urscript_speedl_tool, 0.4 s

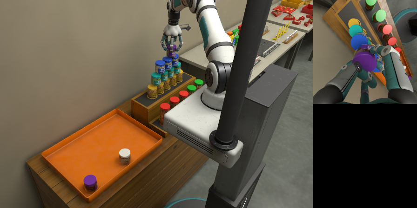R 116 713 1497, 0 100 0, -64 0 -77, 48, tips 0 28 100, 34 -12 148, 21 27 147, -21 27 148, -34 -13 148. Base. Camera 1141, 2 61 79, 100 -4 0

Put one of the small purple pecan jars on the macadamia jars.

speedl(in_tool([0.000, 0.001, 0.009, 0.00, 0.00, 0.00]), a=5)
rq_move(172)
set_thumb([0.000, 0.000, 0.000])
set_index([0.070, -0.020, 0.018])
set_middle([0.029, 0.039, 0.005])
set_ring([-0.029, 0.034, 0.004])
set_little([-0.061, -0.018, 0.017])
set_base([0.000, 0.000, 0.000])
